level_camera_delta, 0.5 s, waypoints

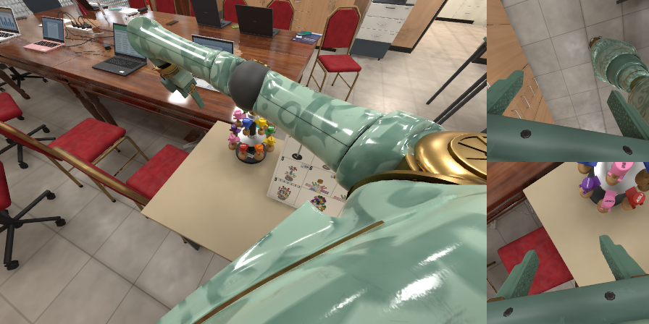R -176 344 538, 23 94 26, 74 0 -67, 80. L -476 109 -276, 0 100 0, 80 0 60, 110. Base. Head -37 53. Camera 1422, 0 79 61, 100 0 0

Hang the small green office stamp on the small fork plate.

done
